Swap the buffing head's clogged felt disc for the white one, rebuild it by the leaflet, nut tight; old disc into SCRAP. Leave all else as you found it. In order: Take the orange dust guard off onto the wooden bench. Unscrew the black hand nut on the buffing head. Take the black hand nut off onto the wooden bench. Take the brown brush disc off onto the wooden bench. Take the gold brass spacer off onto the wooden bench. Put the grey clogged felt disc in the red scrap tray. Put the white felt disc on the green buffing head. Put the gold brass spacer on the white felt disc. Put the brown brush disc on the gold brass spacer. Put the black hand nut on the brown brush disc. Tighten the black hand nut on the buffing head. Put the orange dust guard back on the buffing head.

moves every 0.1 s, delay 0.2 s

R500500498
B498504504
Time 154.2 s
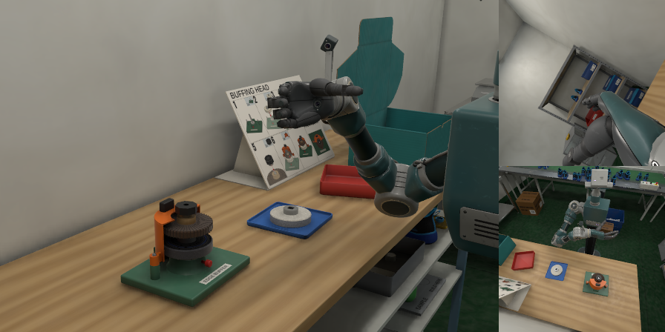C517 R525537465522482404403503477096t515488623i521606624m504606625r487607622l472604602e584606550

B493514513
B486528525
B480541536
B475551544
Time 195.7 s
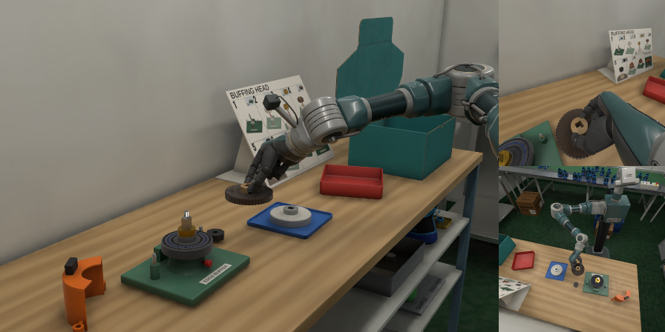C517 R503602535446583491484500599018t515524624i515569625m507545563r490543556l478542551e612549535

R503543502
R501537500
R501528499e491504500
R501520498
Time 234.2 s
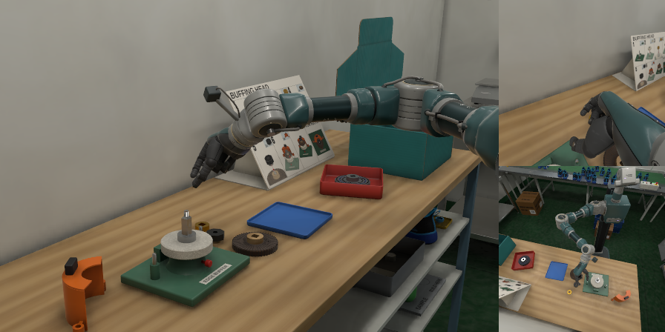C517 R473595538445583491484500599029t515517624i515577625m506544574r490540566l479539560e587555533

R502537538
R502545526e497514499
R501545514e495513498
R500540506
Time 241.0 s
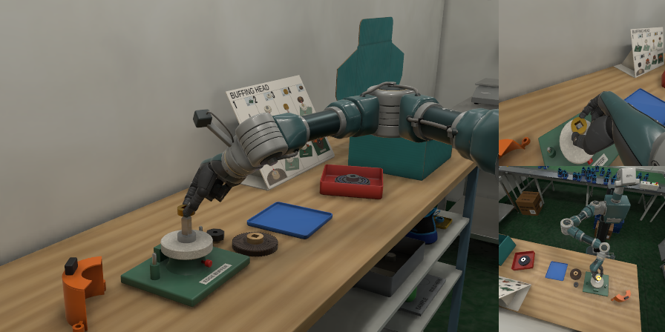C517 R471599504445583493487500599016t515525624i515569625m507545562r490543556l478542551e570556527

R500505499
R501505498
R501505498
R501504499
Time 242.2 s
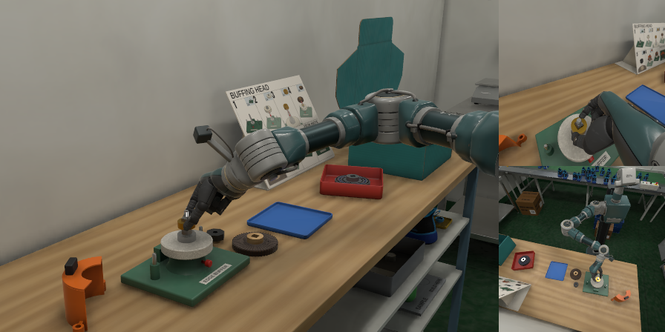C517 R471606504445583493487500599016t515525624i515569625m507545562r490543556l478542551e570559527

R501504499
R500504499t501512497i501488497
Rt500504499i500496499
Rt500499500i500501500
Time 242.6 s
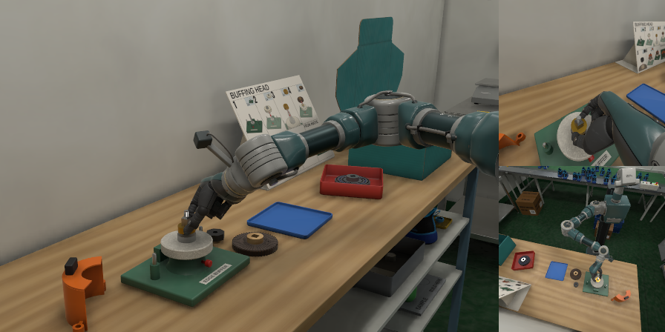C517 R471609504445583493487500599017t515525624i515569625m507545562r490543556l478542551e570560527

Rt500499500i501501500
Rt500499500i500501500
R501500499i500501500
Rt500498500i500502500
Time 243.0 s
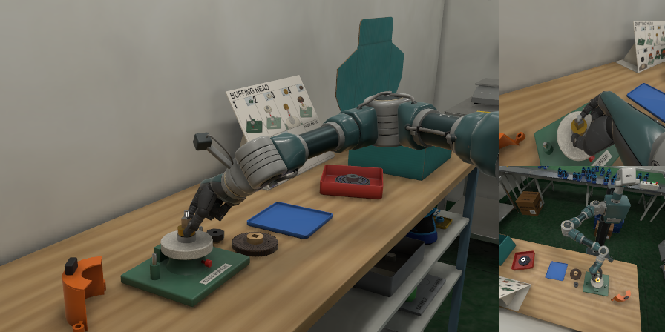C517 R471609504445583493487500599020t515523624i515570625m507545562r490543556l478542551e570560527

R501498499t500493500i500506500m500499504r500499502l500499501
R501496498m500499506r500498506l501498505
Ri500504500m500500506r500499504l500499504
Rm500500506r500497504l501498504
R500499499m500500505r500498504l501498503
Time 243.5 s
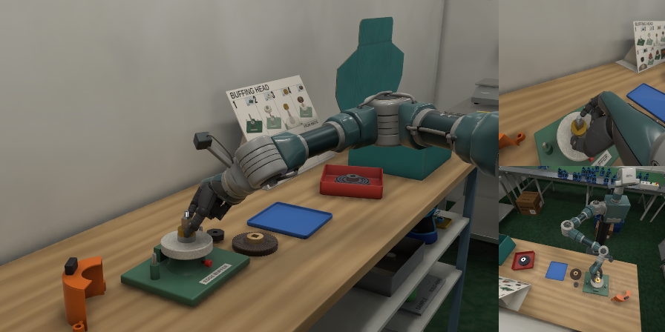C517 R471608504445583493487500599028t514517624i515576625m507544567r490542560l479540554e570560527

Rm500499504l501499503
R500498499r500500502
R501492499r500500502e500494500
R501484499m500500501l500500501e501489501
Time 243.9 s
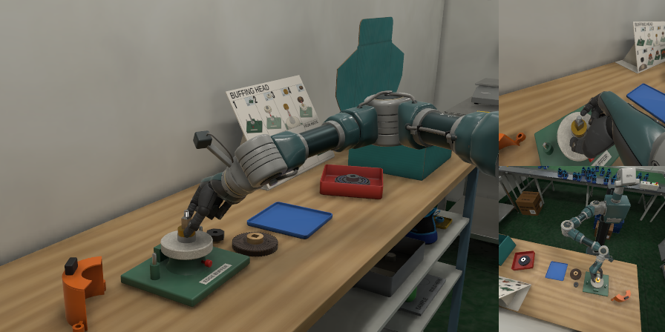C517 R471608504445583493487500599029t514516624i515577625m507544573r490539564l479538558e570560527

R501473498r500501501
R503468500
R514471512
R526482525500499500500
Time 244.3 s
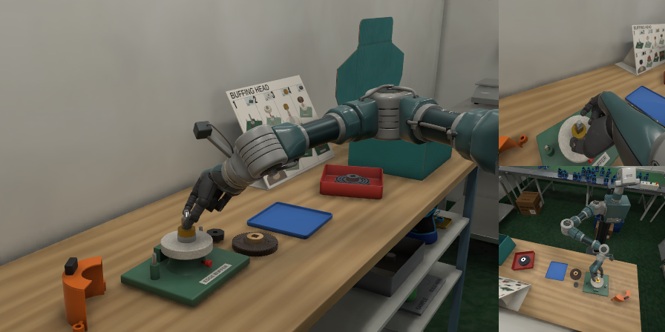C517 R471600504444583493487500599029t514516624i515577625m507543574r490540566l479539559e571555527

R536491535
R539497538
R540502539500499500500
R539506538
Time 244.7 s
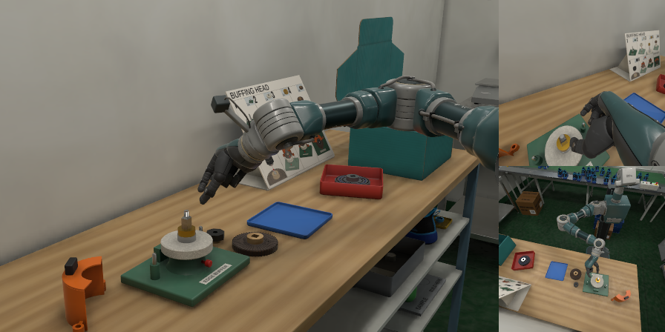C517 R480594513445583493487500599029t515516624i515577625m507543574r490540566l479539559e583553532

R537515536
R533526532501499500500
R525538524
R516543515
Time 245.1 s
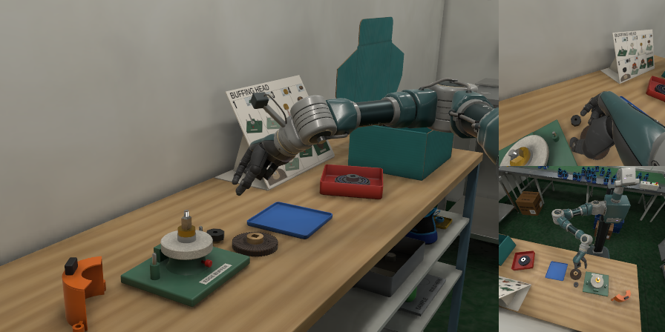C517 R498598530445583492486500599029t515516624i515577625m507543574r490540566l479539559e610557535

R508541507e507505500
R504535503
R502525500
R502518499
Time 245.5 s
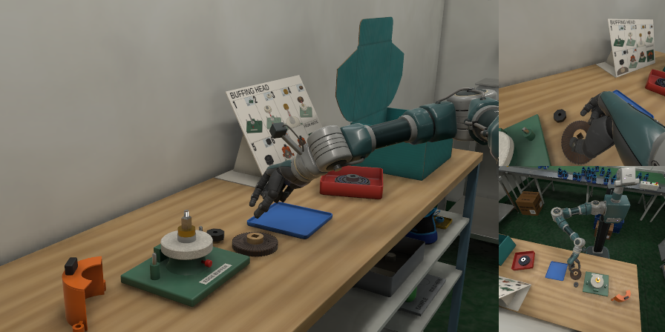C517 R504613536445583492485500599029t515516624i515577625m507543574r490540566l479539559e614559535

R501508498
hold
hold
hold
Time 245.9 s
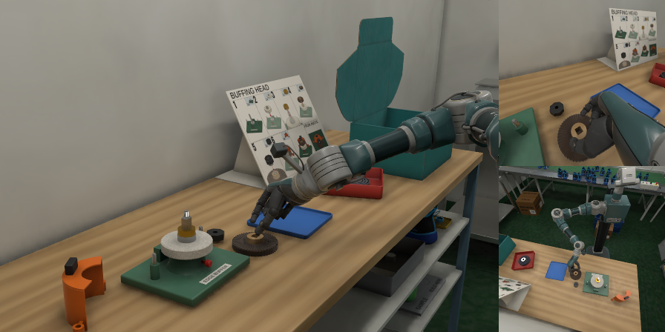C517 R505622536445583492485499599029t515516624i515577625m507543574r490540566l479539559e613561535

R500506499499500500500
R500513499499499500500
R501516499
R501513499
R501507498500499501500
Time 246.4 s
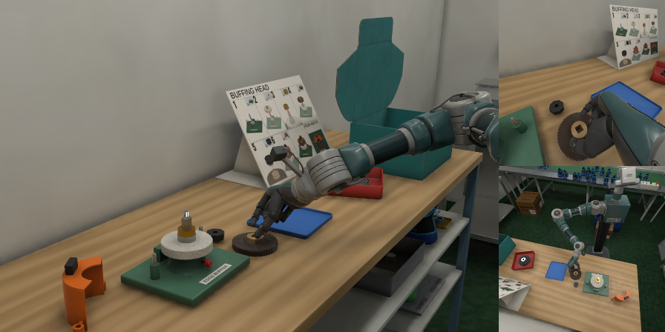C517 R505624536445583491484500599029t515516624i515577625m507543574r490540566l479539559e613561535

R501503498
R501500499500500500500
Rt500503500i500498500
Rt500505500i500496500
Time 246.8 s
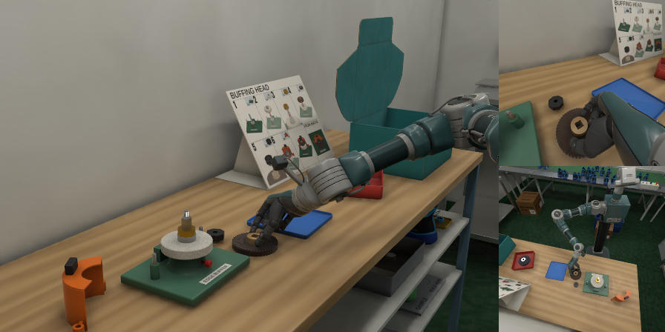C517 R505628536445583490483500599029t515516624i515577625m507543574r490540566l479539559e613563535

Ri500496500
Rt500504500i500496500
Rt500504500i500496500
Ri500496500
Rt500503500i500496500
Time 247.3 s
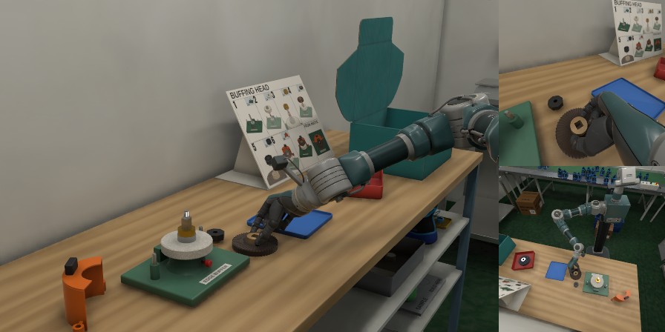C517 R505628536445583490483501599022t515521624i515573625m507543574r490540566l479539559e613563535

Rt500501500i500498500
Rt501507499i501493499m500500498r500500499l500501499
Rt501513497i501487497m500500497r500500497l501500497
Rt502515496i502486496m500500497l501500497
Rt501508498i501492498m500500497r500500497l501500497
Rt501505499i501495499m500500497r500500497
Rm500500497r500500497l500500498
Rm500500497r500500497l500500498
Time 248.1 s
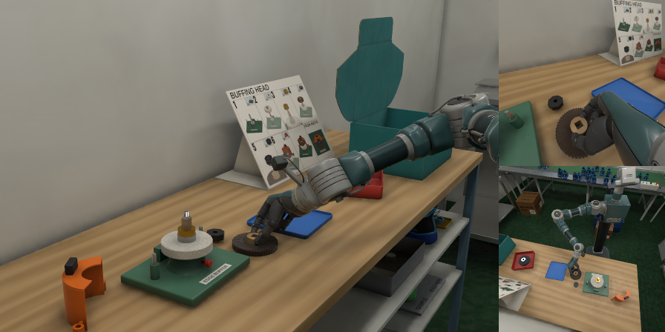C517 R505628536445583490483501599018t515524624i515570625m507543570r490540562l479539556e613563535

R500497499t500506499m500500497l500501498
R500492499
R500485498m500501498r499501498l500501499
R499476497
R497469495
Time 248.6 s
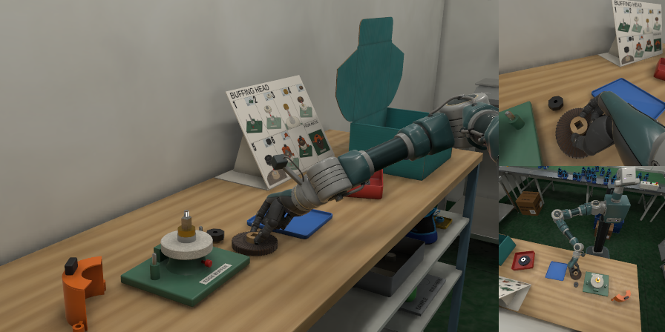C517 R505627536445583490483500599018t515524624i515570625m507543566r490540559l479540553e613562535

R495461492t501506499m500501499r500502499l500501499
R492455489t501508499i501492499
R489452487t501509498i501490498m500500499
R486452484t501511498i501489498m500500499r500501499
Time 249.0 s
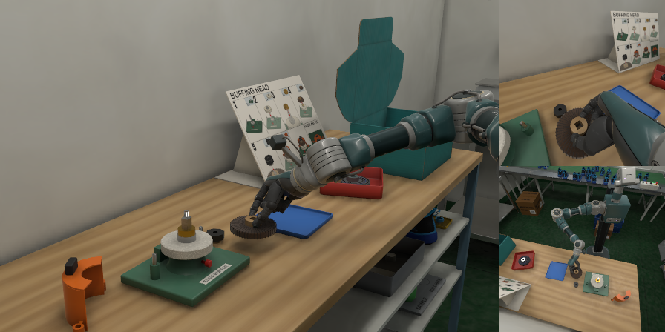C517 R503615535445583490483501599019t515524624i515570625m507545564r490541557l478541552e614560535

R479458477t501513497i501487497
R473466471t502514496i502485496e464486497
R467479465t502515496
R465490463501501500500
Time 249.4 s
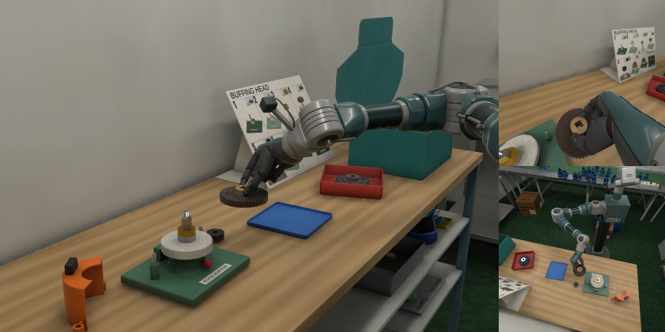C517 R495595527445583490483501599018t515524624i515570625m507545563r490543556l478541551e602554535

R465499463
R468502466
R474503470
R479502476
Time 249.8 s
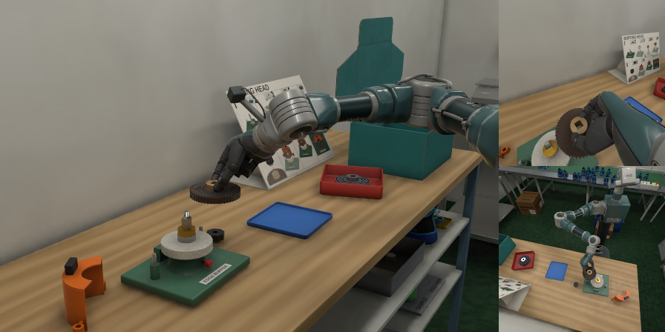C517 R480591513445583491484500599018t515524624i516570625m507545563r490543556l478541551e582553531

R485501482500501500500
R490500488
R495500493
R499499497500500501500
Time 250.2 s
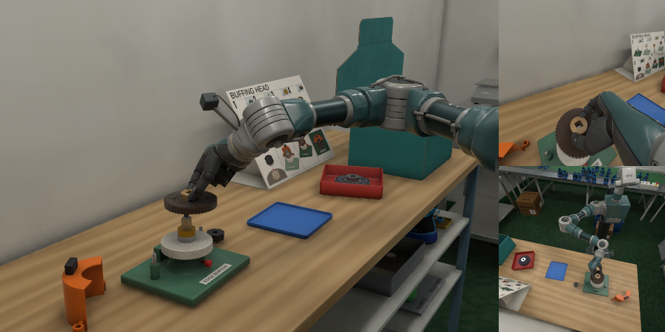C517 R472593504445583491485500599018t515524624i516570625m507545563r490543556l478541551e572553528

hold
R501499499
hold
R500500499500501500500
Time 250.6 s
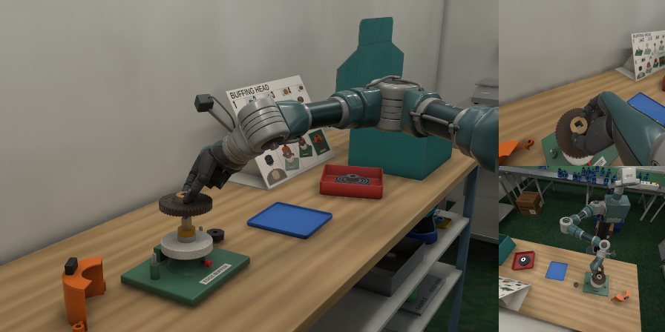C517 R471593504444583491485500599018t515524624i516570625m507545563r490543556l478541551e572553527

R501501499500502500500
R501503499
R501505498
R501505498
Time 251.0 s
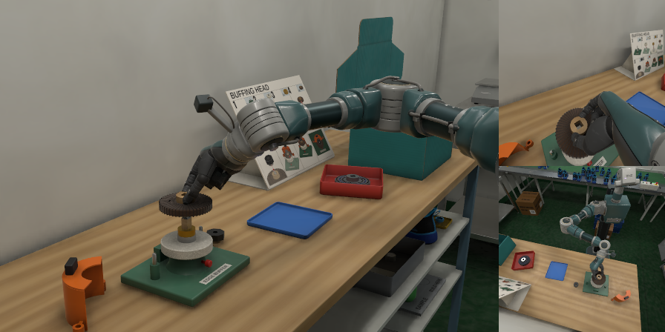C517 R471593504444583492487500599018t515524624i516570625m507545563r490543556l478541551e571553527

R501505498
R501505499
R500506499
R500505499
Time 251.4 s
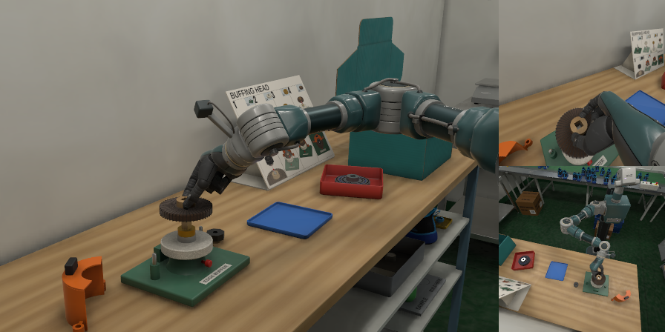C517 R471596504444583492487500599018t515524624i516570625m507545563r490543556l478541551e571554527

R501505498
R501504498
R501505499t502509498i501490497m500500499
R500505499t501505500i500495499
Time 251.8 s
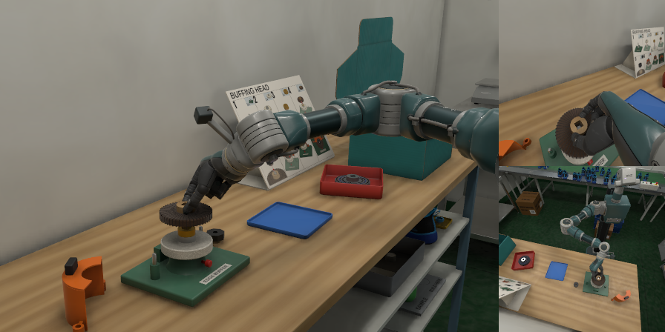C517 R471598504444583492487500599018t515524624i516570625m507545563r490543556l478541551e571556527

R500505499t501505499
R501505499m500500501
R501505499e499499500
R501505499t500508499i501493499
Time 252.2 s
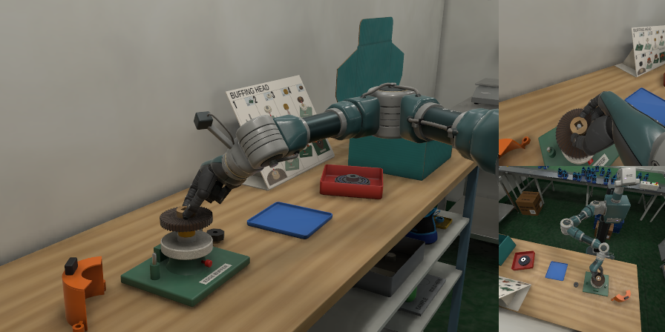C517 R471601504444583492487500599019t516523624i515570625m507545562r490543556l478541551e571557527

R500505498t500506499i500495499
Rt500502500i500498500
Rt500499500i500501500
R501499499t500498500i500501500
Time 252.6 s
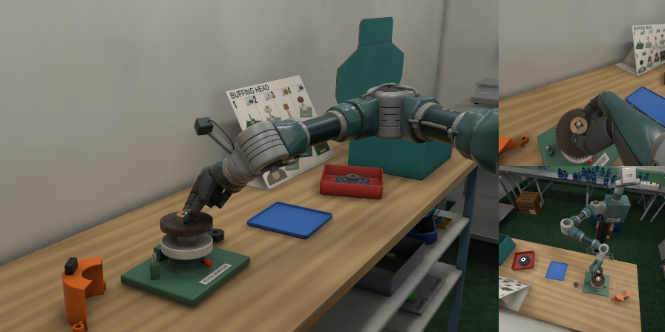C517 R471603504444583492487500599019t515523624i515570625m507545563r490543556l478541551e571556527

Rt501499500
hold
Rt500499500i500502500
R500498498t500494500i500507500m500499503r500499502l500499502
R500496499m500499506r500497504l501497503
Rm500499507r500497504l500498505
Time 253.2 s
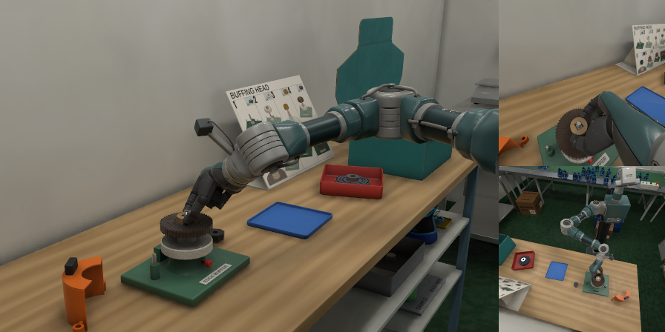C517 R471603504444583492487500599022t515521624i515572625m507545563r490543556l478541551e571557527

R501498499m500500506r500499505
Rm500500505r500500504l501500503
Rr500501503l501500502
R501498498t500499500i501501500r500500502
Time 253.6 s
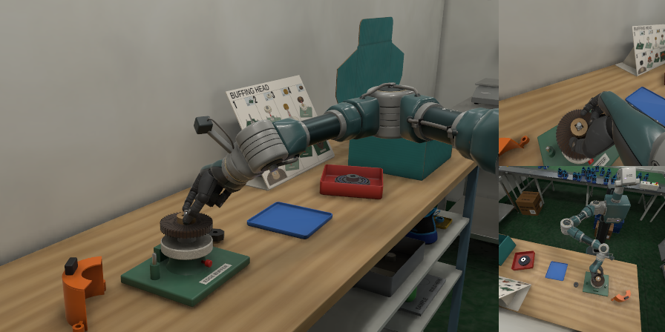C517 R471602504444583492487500599030t515516624i515578625m507544571r490540561l478539556e571556527

R501492498r500500502l500500502
R501485500i500501500
R502480506502498497500
R504480513503495494500
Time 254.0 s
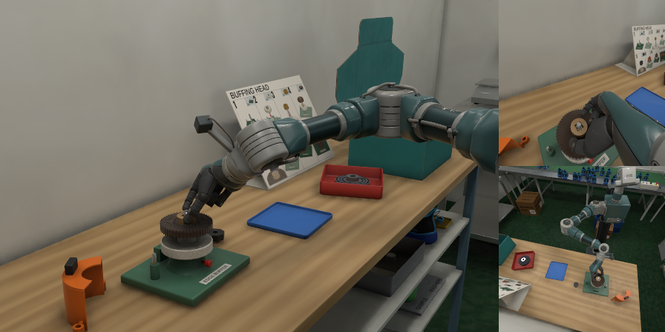C517 R471601504444583492487500599032t515515624i515579625m507544574r490540565l479539558e571556527

R505486522504491491500
R506494529505489489500
R507498532506487487500
R507498532507487487500
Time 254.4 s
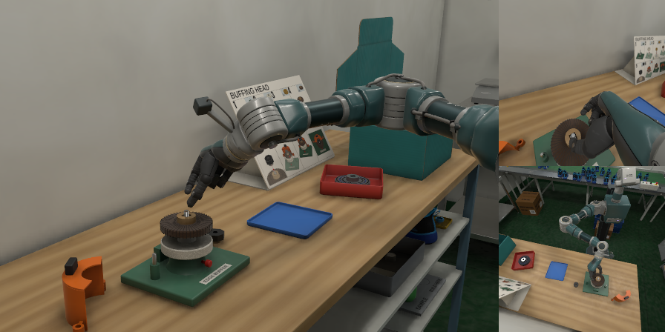C517 R472594509451587491480498598032t515515624i515579625m507544574r490540566l479539559e574552529

R507499532507487487500
R506500531506487488500
R506503532506487488500
R507508531507487487500
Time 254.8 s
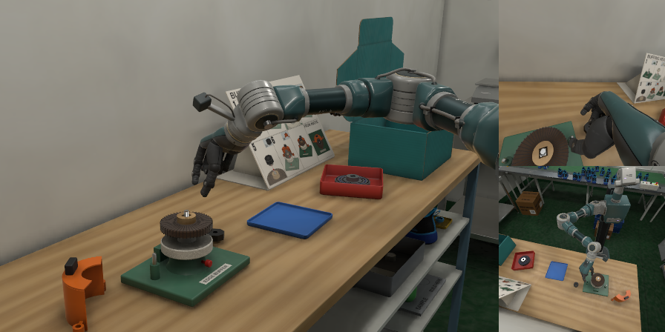C517 R476594523471595492462496592032t515515624i515579625m507544574r490540566l479539559e580549531

R507518530507488487500
R506527528506489488500
R505537521504491491500
R503542513503494495500
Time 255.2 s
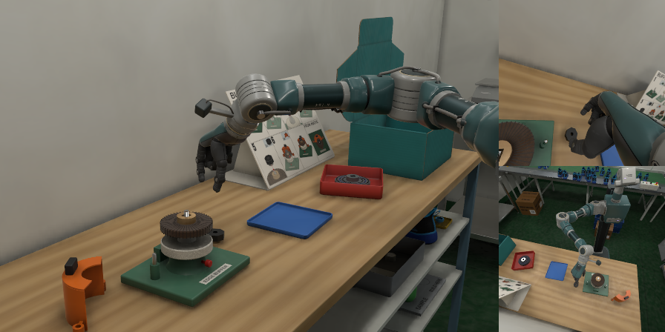C517 R480598537490599496445498584032t515515624i515579625m507544574r490540566l479539559e582549531

R502540506502497498500e496511499
R501533501
R501524499
R501517498
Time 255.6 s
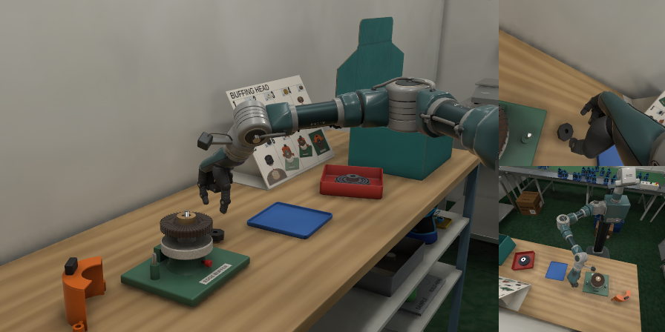C517 R482615544500600499437501578032t515515624i515579625m507544574r490540566l479539559e581554531

R501508498
hold
hold
hold
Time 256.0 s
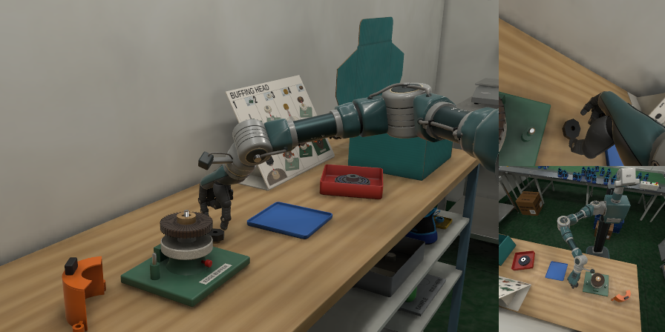C517 R482623544500600500437500578032t515515624i515579625m507544574r490540566l479539559e580556531

R500504499
R501509498
R501512497
R501512497
R501512498
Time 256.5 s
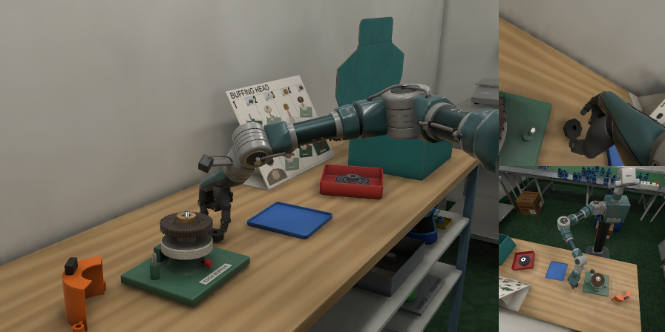C517 R482625543500600500437500578032t515515624i515579625m507544574r490540566l479539559e580558531

R501510499501500500500
R501505499
hold
hold
